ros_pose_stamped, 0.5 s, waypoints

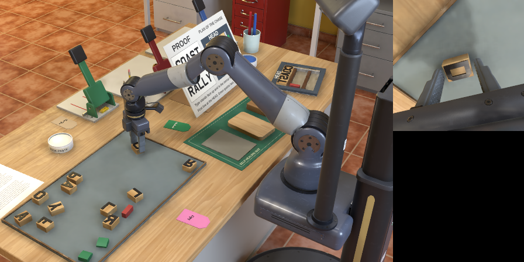R 631 148 36, 0 -1 -100, -92 40 -1, 50. Base. Camera -419 1343 1189, 46 -68 -57, -83 -56 0
pose: {position: {x: 0.6314, y: 0.1479, z: 0.0358}, orientation: {x: -0.546, y: 0.838, z: -0.003, w: 0.000}}
gripper: {position: 0.0499}
base: {forward: 0.0000, left: 0.0000, turn_left: 0.000}

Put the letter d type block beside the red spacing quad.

pose: {position: {x: 0.6321, y: 0.1473, z: 0.0348}, orientation: {x: -0.546, y: 0.838, z: -0.003, w: 0.000}}
gripper: {position: 0.0349}
base: {forward: 0.0000, left: 0.0002, turn_left: 0.000}
